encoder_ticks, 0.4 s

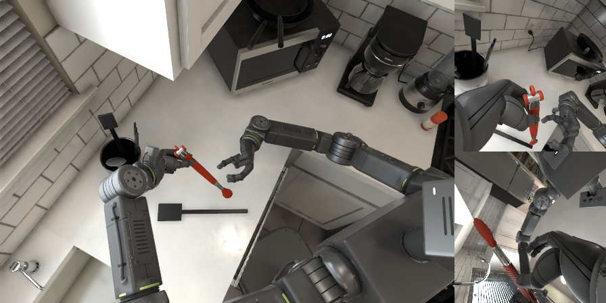R joints 55 -3 -64 66 154 -68 -158, 411 237 235, -3 100 4, -88 -5 47, 42, tips 13 12 105, 20 67 105, 5 66 105, -9 34 55, -18 33 50. L joints -16 105 18 96 147 -65 40, 458 325 307, -25 -87 -42, -83 -3 56, 10, tips 12 -28 104, 19 -50 105, 5 -51 105, -9 -36 47, -18 -35 43. Torso joints 800. Camera 205 422 965, 32 -27 -91, -46 -88 10
2678,2019,1323,2794,3800,1277,247,42,13,12,105,20,67,105,5,66,105,-9,34,55,-18,33,50,1867,3246,2249,3142,3722,1306,2500,10,12,-28,104,19,-50,105,5,-51,105,-9,-36,47,-18,-35,43,800

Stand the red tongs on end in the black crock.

2587,2183,1398,3015,3756,1273,325,42,13,12,105,20,67,105,5,66,105,-9,34,55,-18,33,50,1890,3270,2241,3109,3703,1295,2530,0,15,-46,97,19,-43,102,5,-43,102,-9,-36,46,-18,-35,43,800
